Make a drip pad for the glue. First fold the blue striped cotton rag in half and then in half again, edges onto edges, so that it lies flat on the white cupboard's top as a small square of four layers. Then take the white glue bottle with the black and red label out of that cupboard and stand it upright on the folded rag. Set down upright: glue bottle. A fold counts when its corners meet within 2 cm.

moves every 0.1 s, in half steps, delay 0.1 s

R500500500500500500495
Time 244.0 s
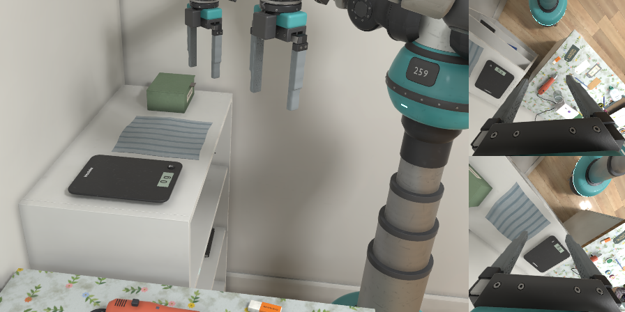C529 R485601536500600499562500421080e529540588 L519581450500600501562500421080e580534425

R490508509499504502500
R474520526498512507487
R456532542497520511500
R444540553498524513491
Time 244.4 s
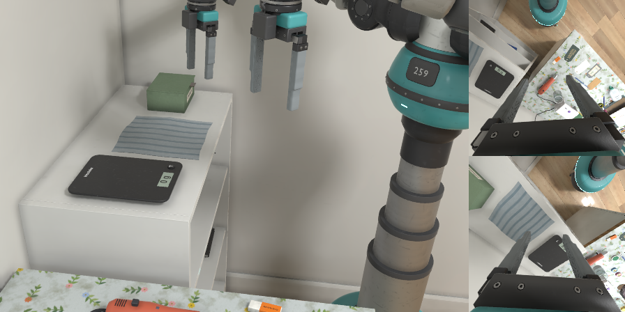C529 R480605541495600498555501416066e530546591 L519581450500600501562500421080e580534425

R440544559498528513500
R436544562496530516491
R435546564497530518500
R435546564497528518491
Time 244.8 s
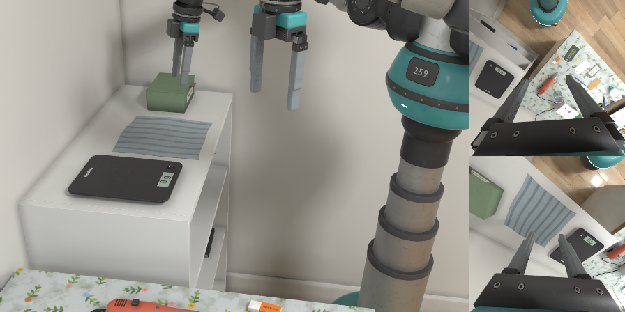C529 R466615554484599497535503406049e532549593 L519581450500600501562500421080e580534425

R435546564497528518500
R434546562496530516491
R435544564498530515500
R434546562499528517491
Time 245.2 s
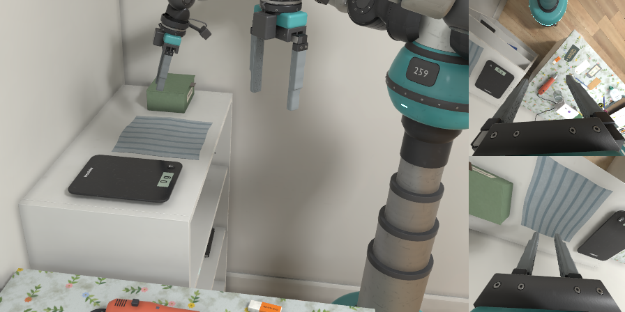C529 R452626568472596499513503401032e530555593 L519581450500600501562500421080e580534425

R436548562497528518500
R438550559496528516497
R450558550498522513500
R466568533498516509500
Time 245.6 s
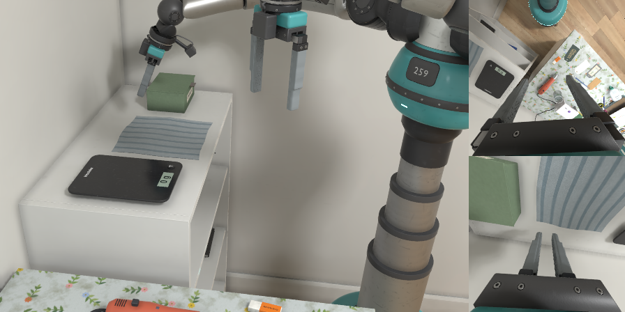C529 R439637580462592503493500400020e527569590 L519581450500600501562500421080e580534425

R482564518500510506500
R493552506
R499534502
hold
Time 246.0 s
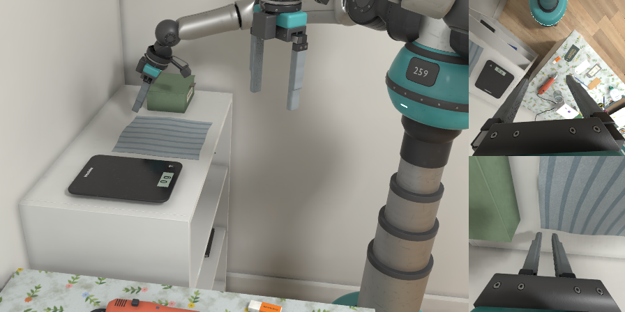C529 R436648583460591505488500401020e526577587 L519581450500600501562500421080e580534425

R499502498
hold
hold
R500502500
R500508500
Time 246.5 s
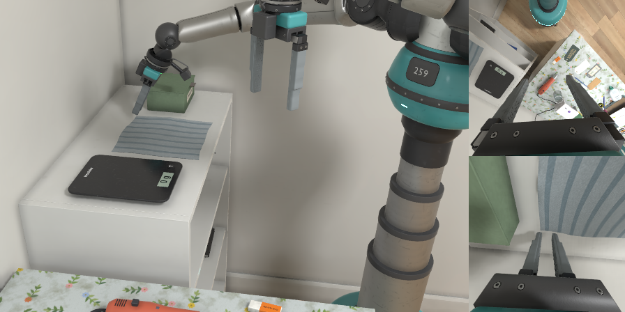C529 R436649583459591505488500401020e526578586 L519581450500600501562500421080e580534425

R499512498
R499512498
R499510498500498500500
R499510498
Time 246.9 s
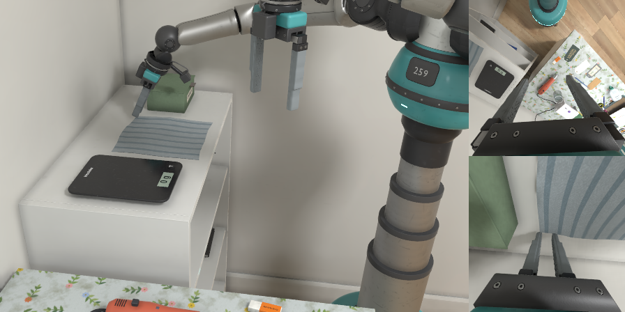C529 R436651583459591505489500401020e526580585 L519581450500600501562500421080e580534425

R500512500
R500512500
R500510500
R500510500
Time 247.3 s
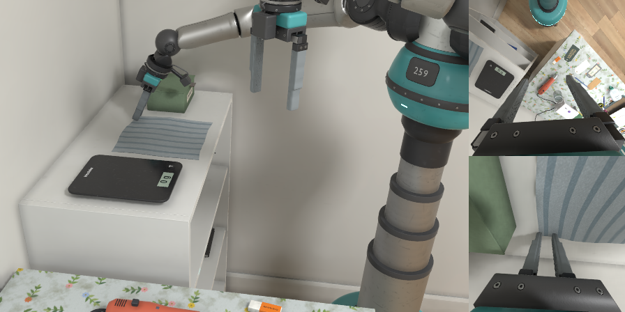C529 R436654582459591504489500401020e525581584 L519581450500600501562500421080e580534425

R500500500
hold
hold
hold
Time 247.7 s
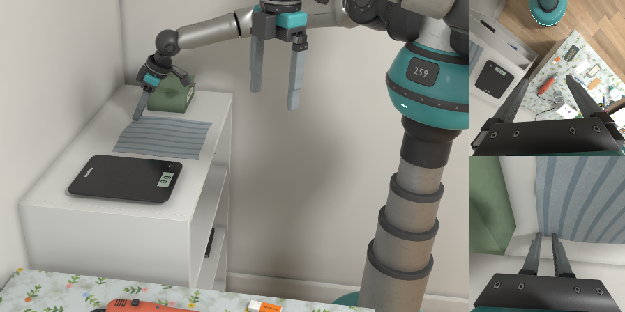C529 R436654582459591504489500401020e525581584 L519581450500600501562500421080e580534425

hold
hold
R500504500499502498500
R500506500499502498490
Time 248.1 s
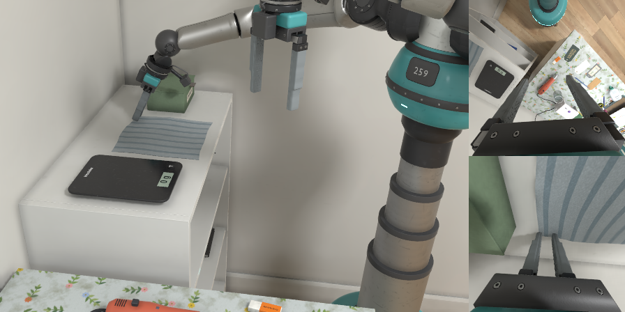C529 R436654582460591504489500401020e525581584 L519581450500600501562500421080e580534425

R501506496
R500506492500500500492
R500508492500500500495
R499508490
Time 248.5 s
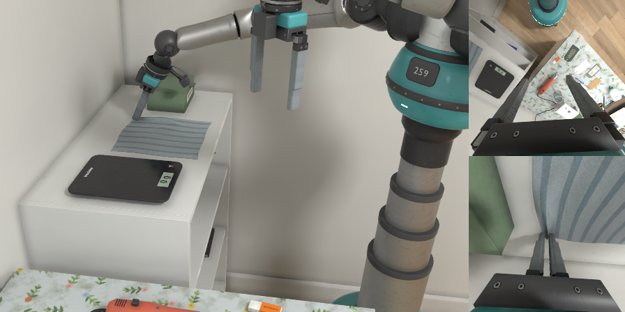C529 R436654581459591505488500401002e525581584 L519581450500600501562500421080e580534425

hold
hold
hold
R503504497
R502490493
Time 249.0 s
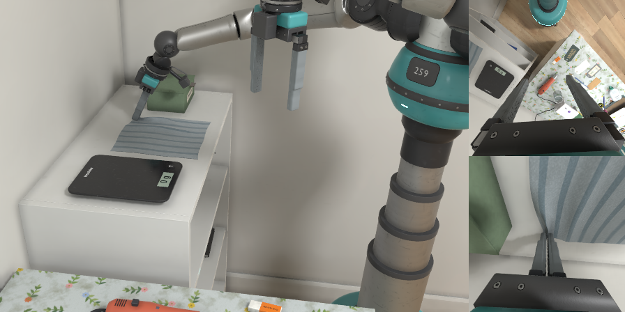C529 R435654581459591505488500401002e525581584 L519581450500600501562500421080e580534425

R500472492501500498500
R497454482506500498500
R497448468510500499500
R495452454512500499500
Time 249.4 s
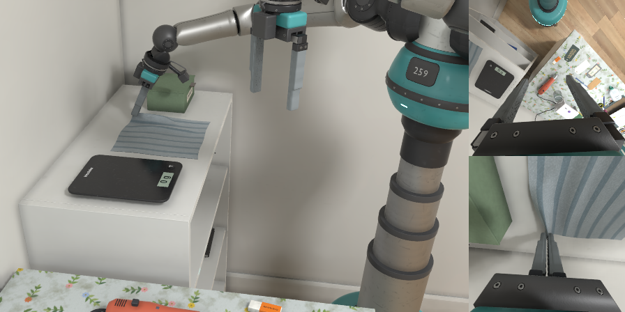C529 R435647577460592507489503401002e524578584 L519581450500600501562500421080e580534425

R492460444512500499500
R493472438512500499500
R492480436512500499500
R492490444512500497500
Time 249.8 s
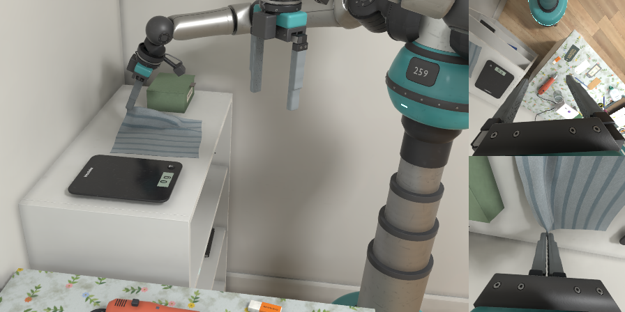C529 R434639565461591516489512401002e520581577 L519581450500600501562500421080e580534425

R493498454510500497500
R497502474
R500500492
hold
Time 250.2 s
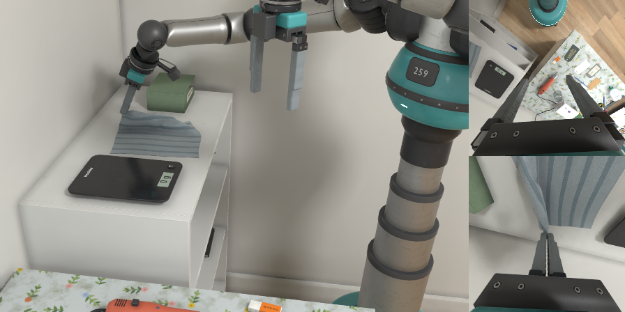C529 R433638557462590521489518402002e517583572 L519581450500600501562500421080e580534425

hold
hold
hold
hold
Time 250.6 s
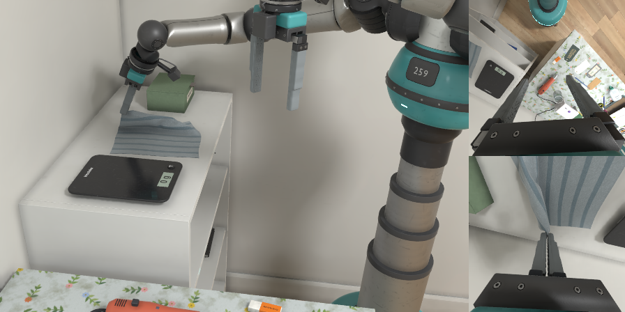C529 R433638557462590521489518402002e517583572 L519581450500600501562500421080e580534425

R497502482502498501500
R494508464507498502500
R492516448511498501500
R490524443513498502500
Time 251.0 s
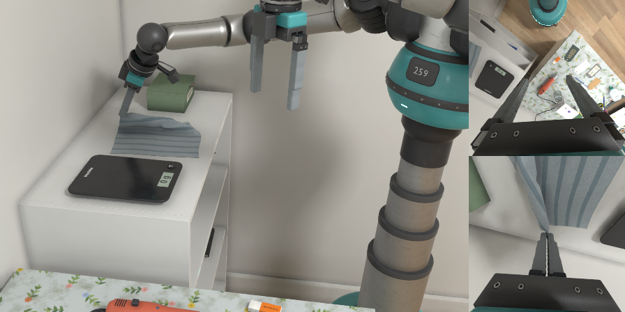C529 R432639552461589523490521403002e516585566 L519581450500600501562500421080e580534425

R491536446513498502500
R492542459513498502500
R494540473509498502500
R496534487505498503514
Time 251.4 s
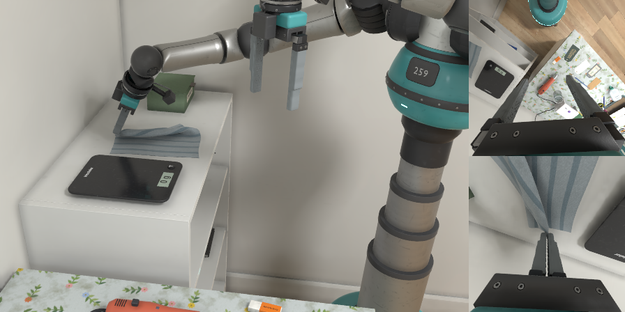C529 R430647541460586531491530405002e513590554 L519581450500600501562500421080e580534425

R499520496
hold
hold
hold
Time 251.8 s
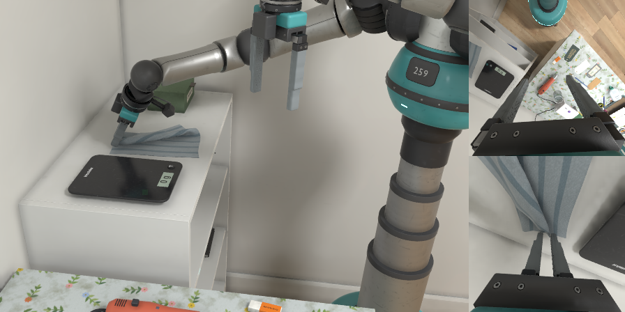C529 R430650540459585532491531405016e514591553 L519581450500600501562500421080e580534425

R500500500
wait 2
R499502496494502500500
R500504492485502500500
R499504490484500501500
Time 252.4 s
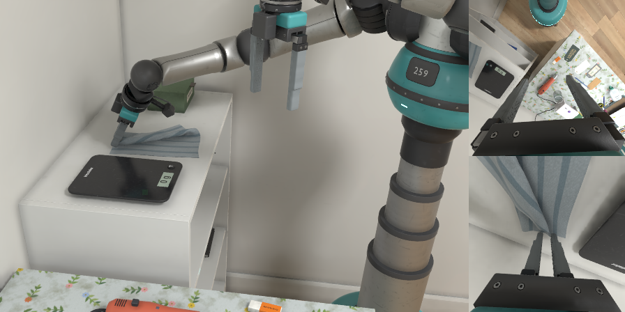C529 R430651539459586529490528404016e514591554 L519581450500600501562500421080e580534425

R497504490482500501500
R499504490482500501500
R499504488484500502500
R498502484486500502500
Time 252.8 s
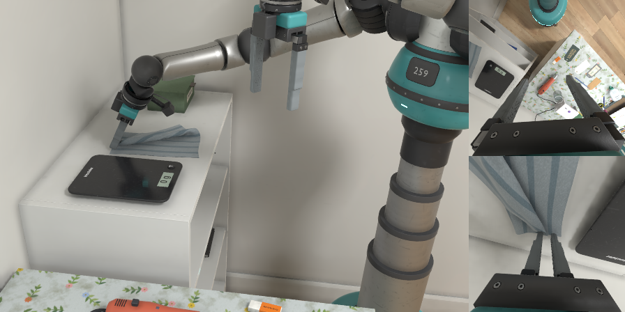C529 R430652537458589518490515402016e515592557 L519581450500600501562500421080e580534425

R498502484486500502500
R499502484486500502500
R498504484486500502500
R499510488490500501500
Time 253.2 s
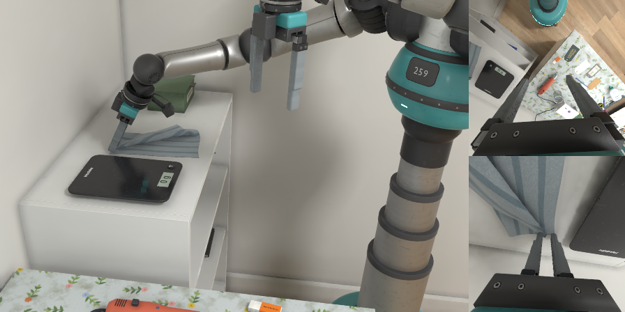C529 R429652533457590508490504401016e516592558 L519581450500600501562500421080e580534425

R500514492494500500500
hold
R501508498500500500497
R501508498500500500496
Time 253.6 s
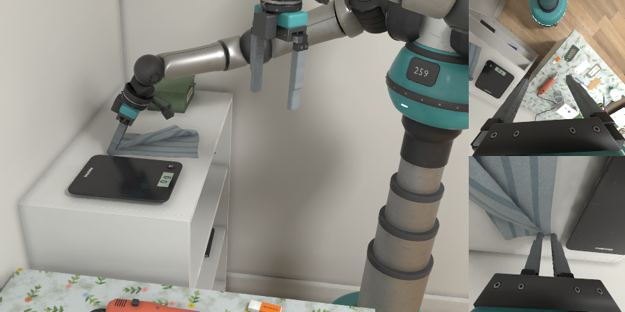C529 R429653532456590505490500401017e516593558 L519581450500600501562500421080e580534425

hold
R502508499499500498503
hold
hold
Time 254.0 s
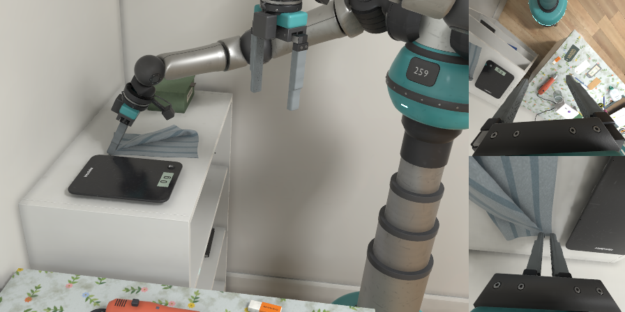C529 R429653532456590505490500401016e516593558 L519581450500600501562500421080e580534425

hold
R502486501
R508464506499498496500
R524454526499490490500
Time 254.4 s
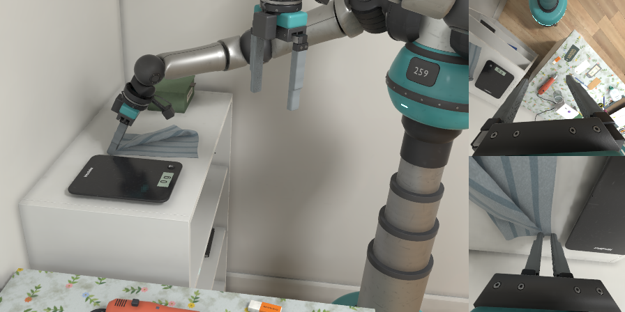C529 R429651532457590504490500401016e516592560 L519581450500600501562500421080e580534425

R547460549503482481503e509464562
R564476565503476474500
R575492574503472472500
R579498580504470470500
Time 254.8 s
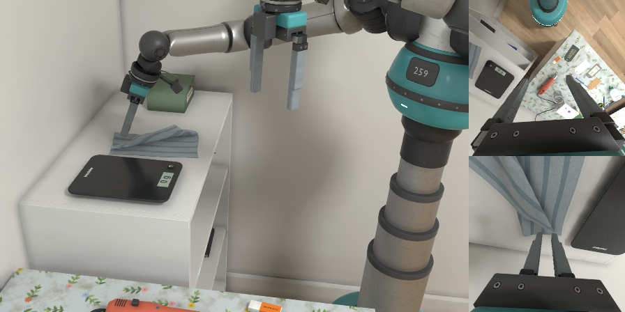C529 R440644543470595501505502400019e520584575 L519581450500600501562500421080e580534425

R579496580504470470500
R573496575502472470500
R568496570503476472500
R553498556502482479500
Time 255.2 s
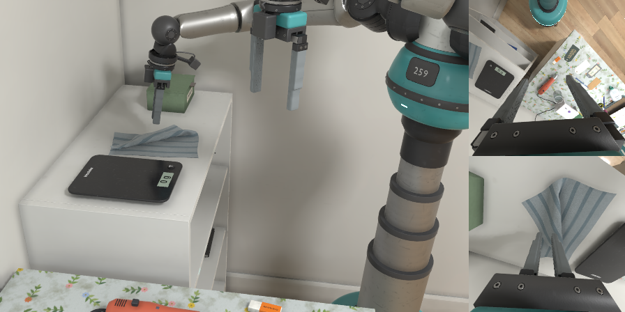C529 R455643558488599499524502403019e524577585 L519581450500600501562500421080e580534425

R541498540502486485500
R523498523502492491500
hold
R500502500
